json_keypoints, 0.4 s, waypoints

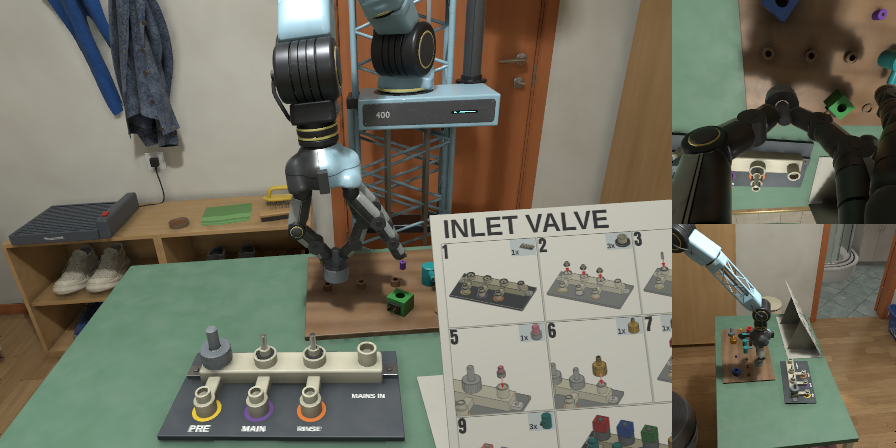R 696 -140 120, -1 7 -100, -13 99 7, 9, tips 0 -17 175, 30 98 175, 0 15 178, -30 99 175. Base. Camera 1335 -63 458, -90 -10 -42, -9 99 -6
{"arm": {"points": [697.8, -148.8, 239.4, 698.0, -154.4, 118.7, 694.4, -125.9, 120.8], "thumb": [0.0, -17.3, 175.4], "index": [30.3, 98.3, 175.2], "middle": [0.0, 14.7, 177.7], "ring": [-30.3, 99.5, 174.9]}, "base": [0.0, 0.0, 0.000]}

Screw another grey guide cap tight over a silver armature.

{"arm": {"points": [785.2, -191.6, 257.9, 786.4, -192.7, 137.4, 776.7, -175.2, 138.9], "thumb": [0.0, -2.6, 169.6], "middle": [0.0, -8.2, 166.8], "ring": [-30.3, 99.3, 175.0]}, "base": [-0.1, 0.0, -0.001]}
